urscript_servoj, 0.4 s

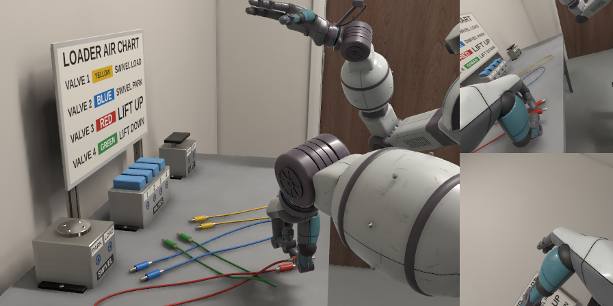R joints 72 57 3 140 30 -59 126, 653 -286 450, 71 70 13, 66 -71 23, 119, tips 21 -14 152, 30 130 154, 6 130 155. L joints 132 86 -92 132 -72 57 164, 527 272 45, -7 -6 -100, -51 86 -2, 0, tips 24 -44 132, 27 -71 135, 9 -56 79. Torso joints 275. Camera 485 1062 488, 19 -94 -30, -98 -20 0
servoj([1.2557, 0.9935, 0.0567, 2.4409, 0.5159, -1.0321, 2.1994]) # right
rq_move(0) # right
set_thumb([0.021, -0.014, 0.152]) # right
set_index([0.030, 0.130, 0.154]) # right
set_middle([0.006, 0.130, 0.155]) # right
servoj([2.3124, 1.5043, -1.6031, 2.3006, -1.2593, 0.9964, 2.8672]) # left
rq_move(255) # left
set_thumb([0.024, -0.044, 0.132]) # left
set_index([0.027, -0.071, 0.135]) # left
set_middle([0.009, -0.056, 0.079]) # left
set_torso([0.275])

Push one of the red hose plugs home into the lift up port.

servoj([1.2529, 0.9951, 0.0581, 2.4397, 0.5161, -1.0292, 2.2003]) # right
servoj([2.4221, 1.4331, -1.6805, 2.2787, -1.2152, 1.0229, 2.8134]) # left
set_thumb([0.027, -0.063, 0.123]) # left
set_index([0.031, -0.053, 0.125]) # left
set_middle([0.009, -0.055, 0.080]) # left
